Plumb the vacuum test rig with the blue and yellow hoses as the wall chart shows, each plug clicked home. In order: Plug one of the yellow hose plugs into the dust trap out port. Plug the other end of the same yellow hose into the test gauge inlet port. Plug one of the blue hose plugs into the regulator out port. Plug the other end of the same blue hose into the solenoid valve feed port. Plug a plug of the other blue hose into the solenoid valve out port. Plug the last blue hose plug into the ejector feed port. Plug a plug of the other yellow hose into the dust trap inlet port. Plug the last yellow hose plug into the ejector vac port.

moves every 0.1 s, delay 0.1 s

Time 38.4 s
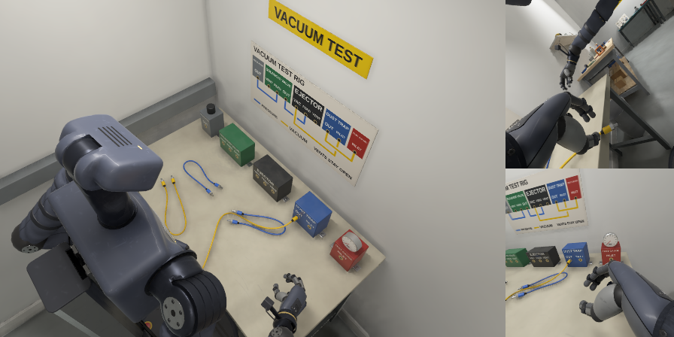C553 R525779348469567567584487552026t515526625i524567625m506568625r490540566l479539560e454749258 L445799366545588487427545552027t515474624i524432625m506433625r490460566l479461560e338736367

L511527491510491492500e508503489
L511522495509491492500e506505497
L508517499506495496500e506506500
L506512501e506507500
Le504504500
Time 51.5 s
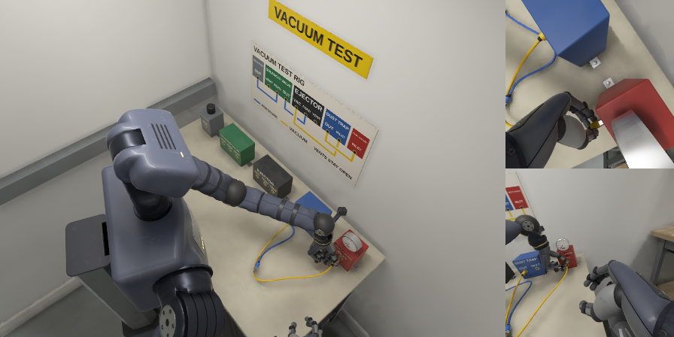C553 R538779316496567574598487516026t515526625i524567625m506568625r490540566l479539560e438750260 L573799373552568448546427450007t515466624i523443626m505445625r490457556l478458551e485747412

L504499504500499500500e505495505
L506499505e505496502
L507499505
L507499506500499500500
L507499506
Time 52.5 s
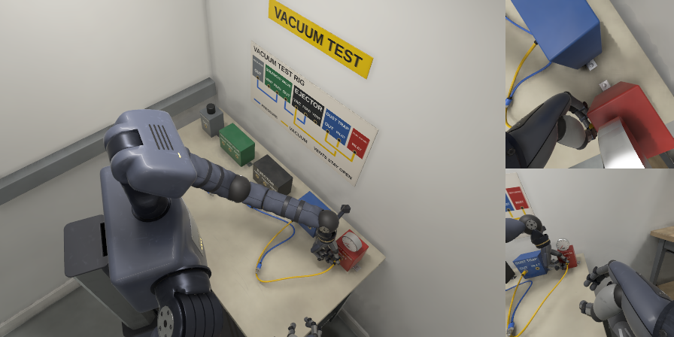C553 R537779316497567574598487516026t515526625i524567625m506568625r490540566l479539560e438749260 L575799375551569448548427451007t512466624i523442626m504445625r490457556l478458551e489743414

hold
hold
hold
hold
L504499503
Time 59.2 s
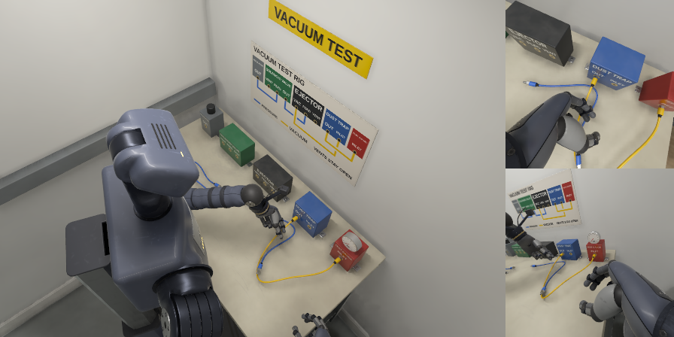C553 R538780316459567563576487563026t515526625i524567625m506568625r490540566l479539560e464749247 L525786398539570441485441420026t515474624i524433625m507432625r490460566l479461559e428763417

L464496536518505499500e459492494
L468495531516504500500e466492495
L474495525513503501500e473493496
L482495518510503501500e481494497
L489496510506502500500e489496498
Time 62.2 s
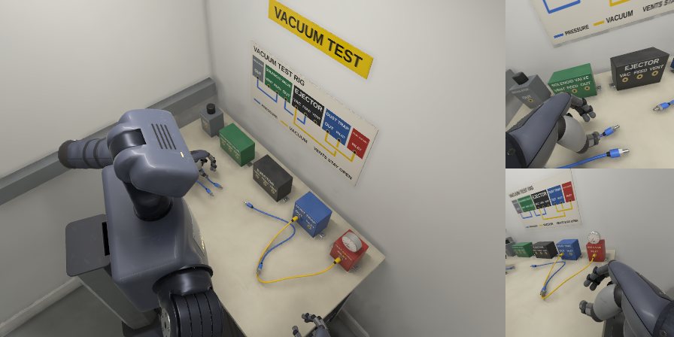C553 R538780316459567563576487563026t515526625i524567625m506568625r490540566l479539560e464749247 L457792468534592483441507420026t515474624i524433625m507432625r490460566l479461559e362713426

hold
L507510496502500505500
L513519492503500509500
L514523492504500511500
L511523493504500511500
L508520495504499511500
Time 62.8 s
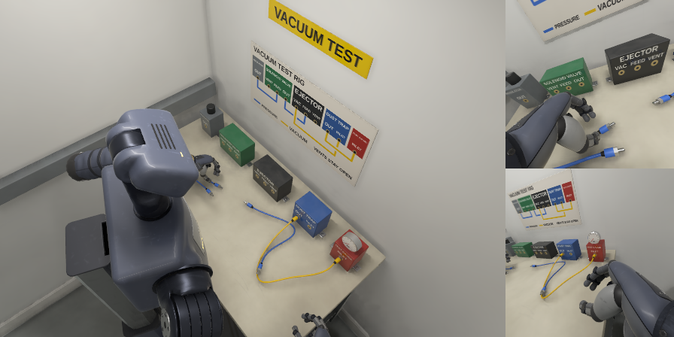C553 R538780316460567563577487563026t515526625i524567625m506568625r490540566l479539560e464749247 L460799466524596486440503420026t515474624i524433625m507432625r490460566l479461559e366726421

L505517498504499510500
L503513499503500506500
L501511499
L500508500
L500505500
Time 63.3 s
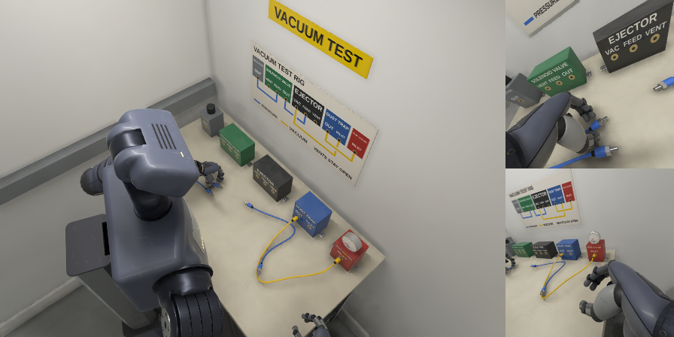C553 R538780317459567563577487563026t515526625i524567625m506568625r490540566l479539560e464749247 L463808465511599492440500420026t515474624i524433625m507432625r490460566l479461559e373736416

hold
Lm500500501
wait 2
Lt500495500i500505500m500505500
hold
Lt500495500i500505500m500505500
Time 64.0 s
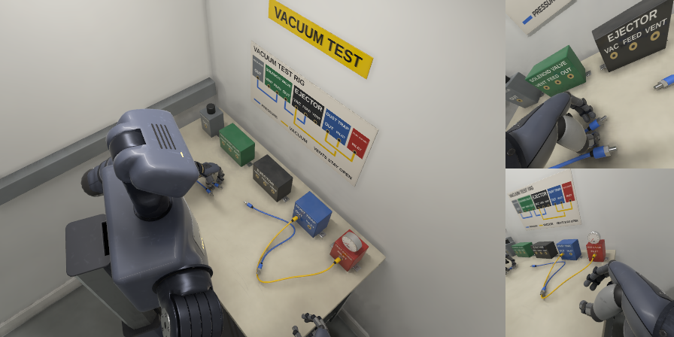C553 R538780316459567563577487563026t515526625i524567625m506568625r490540566l479539560e464749247 L463809465511599492440500420024t515473624i524434625m506434625r490460566l479461559e374737416

L499502500t500496500i500505500m500504500
Lt500496500i500505500m500504500
Lt500496500i500505500m500504501
Lt500501500i500501500m500504501
Lm500504501
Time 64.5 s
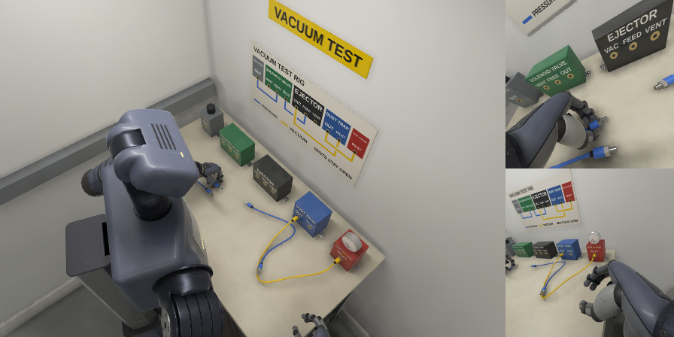C553 R538780316459567563577487563026t515526625i524567625m506568625r490540566l479539560e464749247 L463809465511599492440500420011t515467625i524441626m507441625r490460566l479461559e374737416

Lt500493498i499504498m500501499
Lt501482495i498509498m499504498r500499498l500500498
Lt502474491i498512496m499507496r500500497l501500497
Lt503474490i497513495m499510495r500500497
Li497514494r500500497l501499497
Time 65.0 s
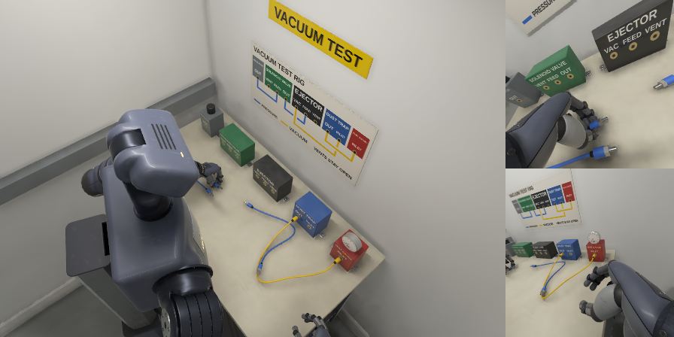C553 R538780316459567563577487563026t515526625i524567625m506568625r490540566l479539560e464749247 L463809465511599492440500420009t515466624i524442626m506443625r490459565l479461558e374737416

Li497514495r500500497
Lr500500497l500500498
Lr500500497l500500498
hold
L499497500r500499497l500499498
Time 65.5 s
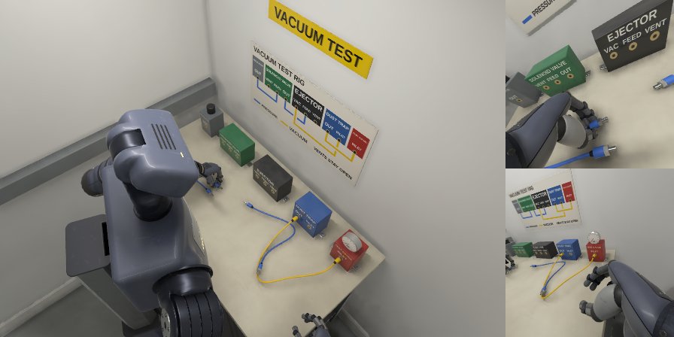C553 R538780316459567563577487563026t515526625i524567625m506568625r490540566l479539560e464749247 L463809465511599492440500420008t514465624i524442626m506443624r490460560l479460554e374737416

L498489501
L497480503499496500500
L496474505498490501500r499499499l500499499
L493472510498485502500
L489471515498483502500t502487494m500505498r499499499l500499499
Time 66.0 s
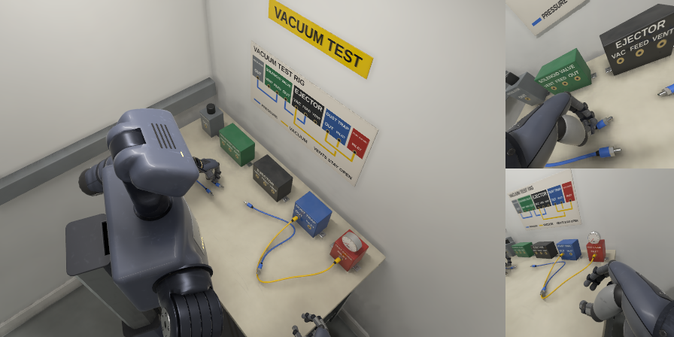C553 R538780317459567563576487563026t515526625i524567625m506568625r490540566l479539560e464749247 L461802466511599491446498416000t515454621i523448624m506448622r490459557l478459552e372736415

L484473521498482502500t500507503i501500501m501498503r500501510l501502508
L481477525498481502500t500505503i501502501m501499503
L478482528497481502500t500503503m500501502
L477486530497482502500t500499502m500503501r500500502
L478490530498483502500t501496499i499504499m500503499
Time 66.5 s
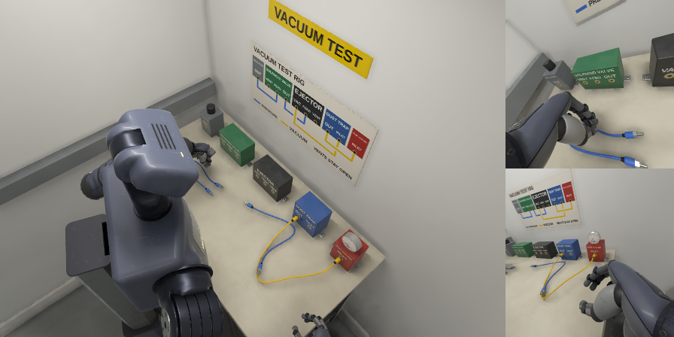C553 R538780317459567563576487563026t515526625i524567625m506568625r490540566l479539560e464749247 L452788478511599490478493403000t515459624i524448626m506447625r490460566l479461559e374738414

L487495519499489502500t502486494i498508497m499507496r500500497l500500498
Lt501491496i499505498m499505497
L500500500t500497499i499502499m500502499r500500497l501500497
Lr500500497
L500499500500500500500t500498500i499501500m500501500l500500498
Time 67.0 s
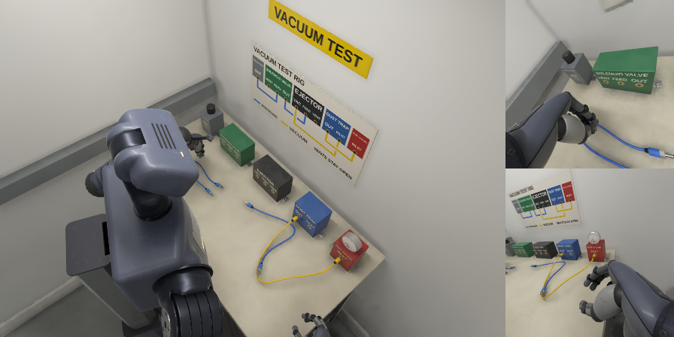C553 R538780317459567563577487563026t515526625i524567625m506568625r490540566l479539560e464749247 L447785486510599490494491401000t515457624i524450625m506449625r490460563l479461557e376739416

Lt500503500i500495500m500495500r500500501l500500501
L500499500t500512500i502486501m500487500
Lt500515500i501485501m500485500r500500504l500501503
L500500500i500488500r500500502l500500502
Li499495499r500500502l500500502
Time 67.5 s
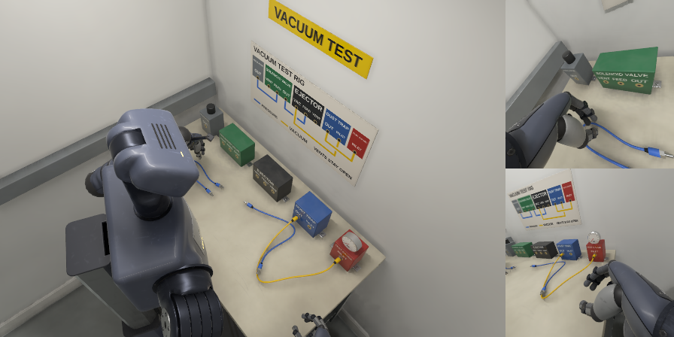C553 R538780317459567563577487563026t515526625i524567625m506568625r490540566l479539560e464749247 L446785486510599490494490401015t515467624i525438626m506438625r490460564l479461557e376739416

L500501500m500498500
hold
Lt500501500
hold
hold
L505499493500507498500
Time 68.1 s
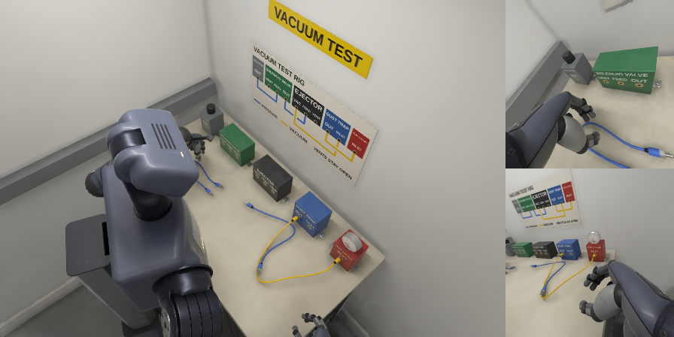C553 R538780317459567563577487563026t515526625i524567625m506568625r490540566l479539560e464749247 L446785486510599490494491401026t515474624i524433625m506433625r490460566l479461559e376739416

L510499487501514495500
L512498482501516493500
L513498479501516493500
L515501478501516492500
L516504478501516491500
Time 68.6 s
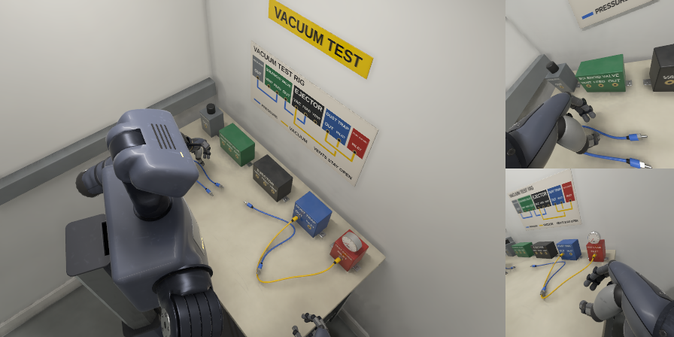C553 R538780316459567563576487563026t515526625i524567625m506568625r490540566l479539560e464749247 L453785477517598488469494405026t515474624i524433625m506433625r490460566l479461559e371734413

L514509481501515490500
L510514484501515490500
L506516489501514489500e490484508
L503514495501512489500e492485511
L500508499501507493500e495489509
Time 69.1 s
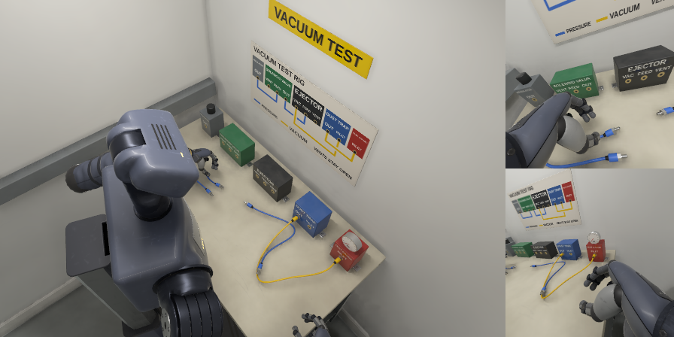C553 R538780316459567563577487563026t515526625i524567625m506568625r490540566l479539560e465749247 L459791468531594483444504418026t515474624i524433625m506433625r490460566l479461559e366727413

L499503500e498495504
hold
L500500500500500500500
L500500500
hold
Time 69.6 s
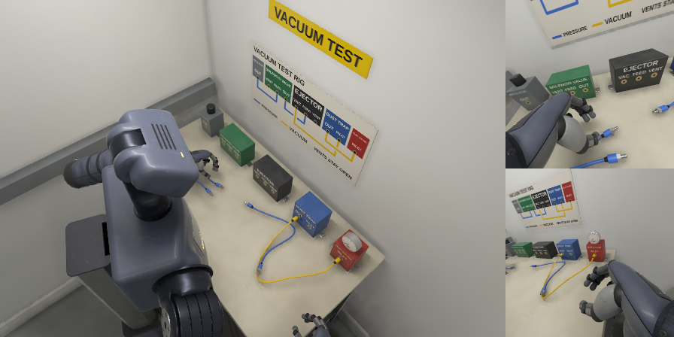C553 R538780316459567563577487563026t515526625i524567625m506568625r490540566l479539560e464749247 L459792468534592483440507420026t515474624i524433625m506433625r490460566l479461559e365725415

hold
hold
hold
L505510496501500504500
L510519493502500508500
L512523493503500509500
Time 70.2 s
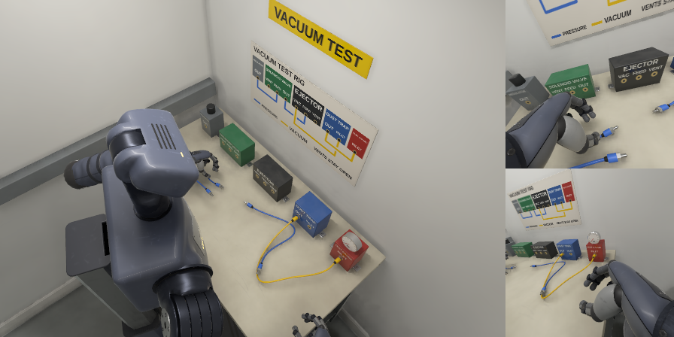C553 R538780317459567563576487563026t515526625i524567625m506568625r490540566l479539560e464749247 L460794468532593483440506420026t515474624i524433625m506433625r490460566l479461559e366727414

L510523494503500509500
L507520495503500509500
L504516497503500508500
L501513499502500505500
L500512500
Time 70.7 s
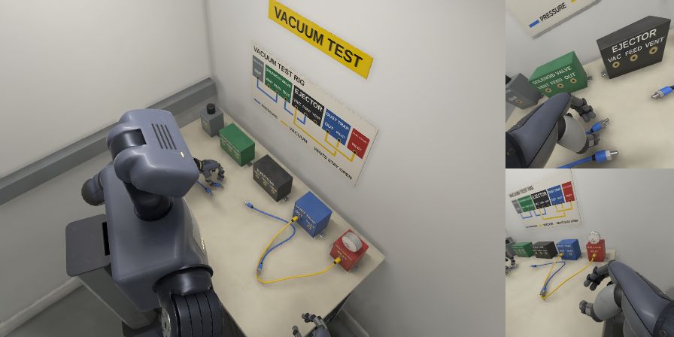C553 R538780317459567563577487563026t515526625i524567625m506568625r490540566l479539560e464749247 L464805465517598488440501420026t515474624i524433625m506433625r490460566l479461559e376740408

L500508500
L500505500
hold
hold
Lt500496500i500504500m500503501
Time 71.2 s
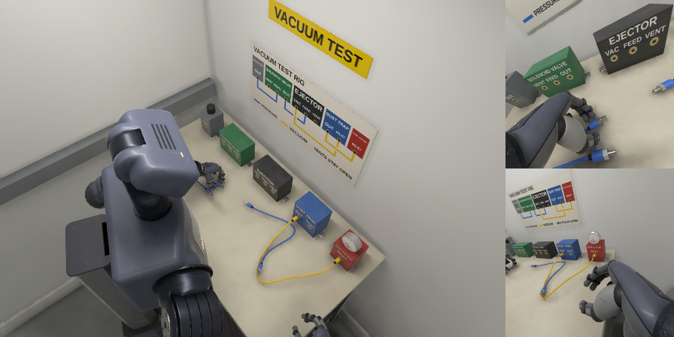C553 R538780316459567563576487563026t515526625i524567625m506568625r490540566l479539560e464749247 L464809465515598489440500420026t515474624i524433625m506433624r490460566l479461559e377742408

Li500505500
Lt500496500i500505500m500504501
Lt500496500i500505500m500505500
Li500505500m500505500
Lt500496500i500505500m500505500
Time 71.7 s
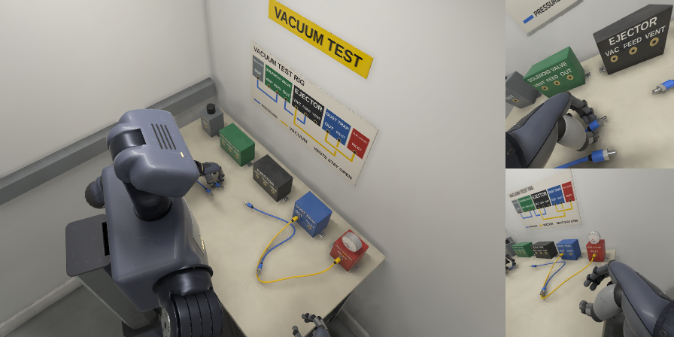C553 R538780316459567563577487563026t515526625i524567625m506568625r490540566l479539560e464749247 L464809465515598489440501420015t515468624i524439626m506438625r490460566l479461559e377742407

Lt500498500m500504500
Lt500501500i500500499m500504501
Lm500504501
Lt501493498i499504499m500501499
Lt502482495i498509498m500504497r500500498l500500498
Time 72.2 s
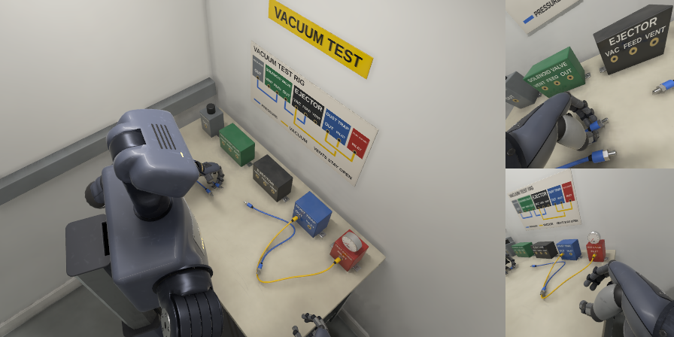C553 R538780316459567563576487563026t515526625i524567625m506568625r490540566l479539560e464749247 L464809465515598489440501420012t515469625i524441625m506444626r490460566l479461559e377742407

Lt502475491i498512496m499508495r500500497l501500497
Lt502476491i498513495m499509495
Lr500500497l501499497
Lr500500497
Lt503477491i497513495m500510496l500500498
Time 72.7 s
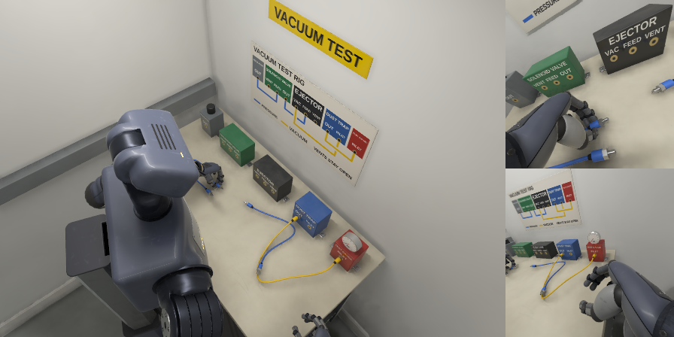C553 R538780316459567563577487563026t515526625i524567625m506568625r490540566l479539560e464749247 L464809465515598489440500420008t515465624i524442625m506444624r490460562l479460556e377742407

Lr500500497l500500498
hold
Lt502476491i497514495r500499497l500499498
hold
hold
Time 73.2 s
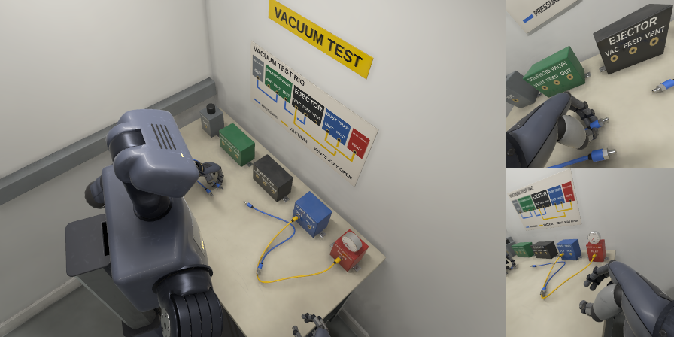C553 R538780316459567563576487563026t515526625i524567625m506568625r490540566l479539560e464749247 L464809465515598489440500420007t515465624i524443626m507444625r490460558l479460553e377742407

Lm498511495r500499499l500499499
hold
hold
Lr499499499
L500500501
hold
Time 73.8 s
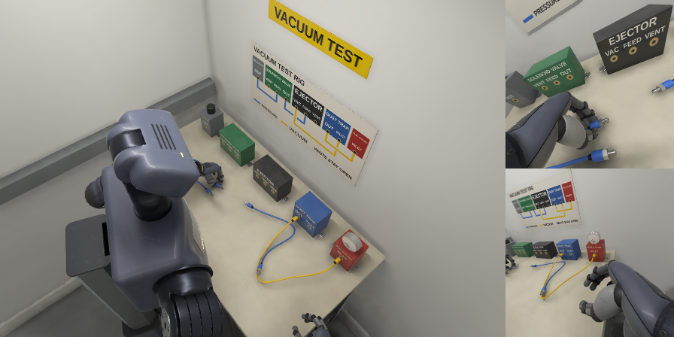C553 R538780316459567563577487563026t515526625i524567625m506568625r490540566l479539560e464749247 L464809465515598489440500420007t515465624i524443626m506444625r490458556l478458551e377742407

L500498500
L499492501
L498485502500499501500
L497478504499493502500
L495473507498487502500
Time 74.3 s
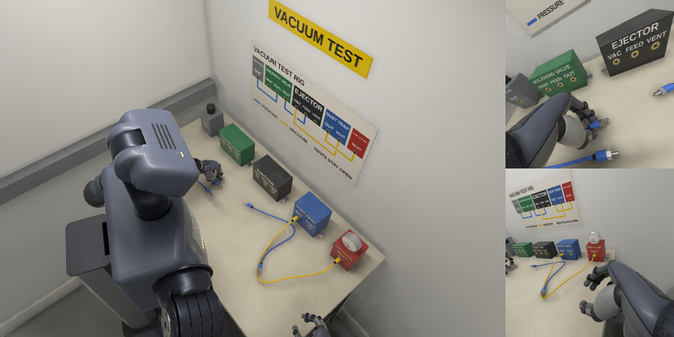C553 R538780317459567563576487563026t515526625i524567625m506568625r490540566l479539560e464749247 L463804466514598489441499419007t515465624i524443626m506444625r490458556l478458551e376741408

L490471512498483502500
L485472518498482503500
L482475523497482504500
L479479527497482504500
L477485530498481503500
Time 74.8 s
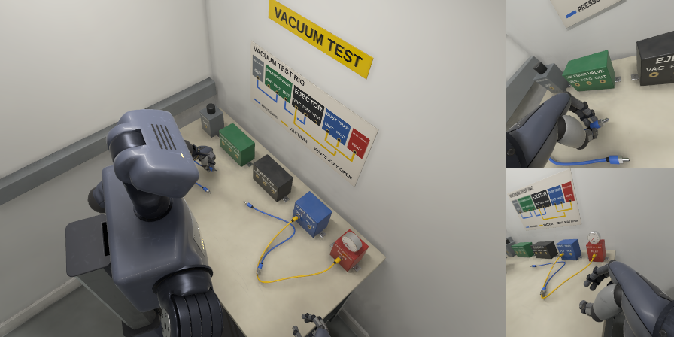C553 R538780316459567563576487563026t515526625i524567625m506568625r490540566l479539560e464749247 L456790475513599489470493405007t514465624i524443626m506444625r490458556l478458551e379744405

L476489532498481503500
L476492532498481503500
L476494532498481503500
L475498532498481503500
L475500533498482504500
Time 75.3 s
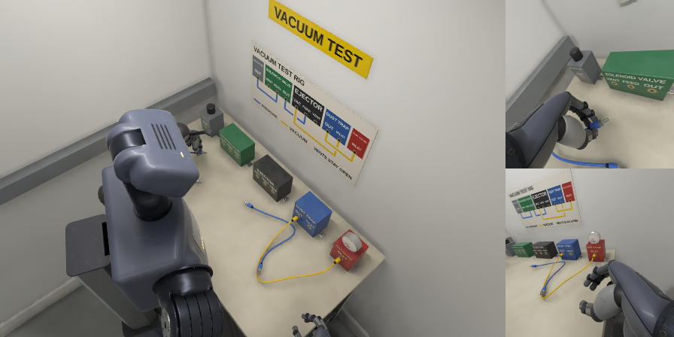C553 R538780316459567563577487563026t515526625i524567625m506568625r490540566l479539560e464749247 L442785492512599489506488401007t514465624i524443626m506444625r490458556l478458551e385748412

L475502533498482504500
L476504533499481503500
L477507533499481503500e512501523
L478510533498481503500
L480512531498481503500
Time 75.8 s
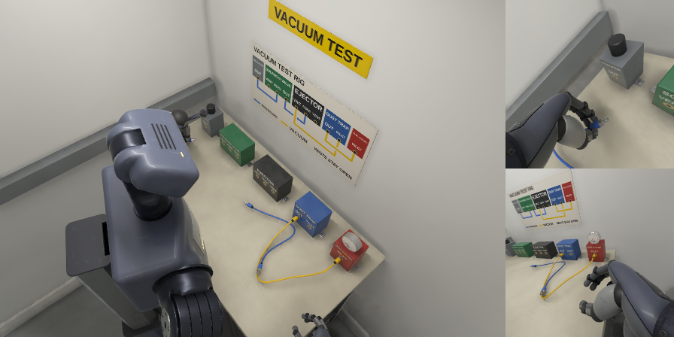C553 R538780316459567563577487563026t515526625i524567625m506568625r490540566l479539560e464749247 L429787510510599489541486410007t514465624i524443626m506444625r490458556l478458551e391750423

L483513528499481503500
L488514523499482503500
L492514517499483503500
L496508509500489502500
L499502503
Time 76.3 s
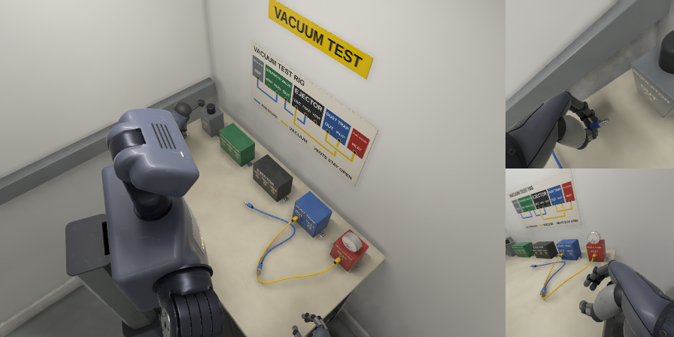C553 R538780317459567563577487563026t515526625i524567625m506568625r490540566l479539560e464749247 L422795523510599489569486429007t514465624i524443626m506444625r490458556l478458551e401750435

hold
hold
hold
hold
hold
